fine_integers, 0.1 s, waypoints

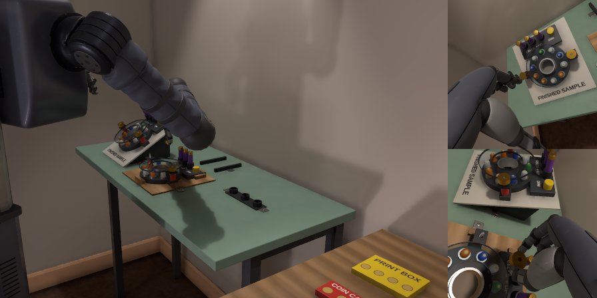R 558 -8 126, 0 0 -100, 69 72 0, 11, tips 15 28 124, 15 63 125, 7 45 63, -10 42 56, -22 41 51. L 461 315 273, 1 0 -100, -99 17 -1, 96, tips 15 12 123, 21 -106 124, 4 -106 125, -13 -107 122, -28 -104 102. Base. Camera -576 -920 526, 82 49 -29, 52 -86 1
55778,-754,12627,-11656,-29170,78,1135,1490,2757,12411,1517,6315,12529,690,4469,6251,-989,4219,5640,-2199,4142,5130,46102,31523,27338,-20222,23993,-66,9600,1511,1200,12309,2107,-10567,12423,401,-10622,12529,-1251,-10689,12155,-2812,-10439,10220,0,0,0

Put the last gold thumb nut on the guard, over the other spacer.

54860,1956,12704,-11500,-29241,58,0,1606,4211,11971,1726,5003,12067,689,4472,6243,-1003,4152,5651,-2134,4055,5205,46033,31587,27359,-20221,23993,-70,9600,1511,1200,12309,2107,-10567,12423,401,-10621,12529,-1251,-10689,12155,-2812,-10439,10221,-10,0,5
